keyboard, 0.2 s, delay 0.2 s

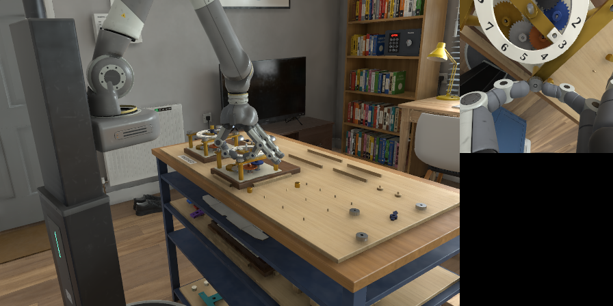R 16 353 1077, 0 100 0, 94 0 -34, 18, tips 0 -23 159, 30 121 160, 0 18 161, -30 122 159. Base. Camera 461, -1 30 95, 100 5 0

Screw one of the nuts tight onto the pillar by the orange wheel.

> e9 x16 thumb 0 3 -2 index 0 -6 5 middle 0 -4 -3 ring 0 -6 5
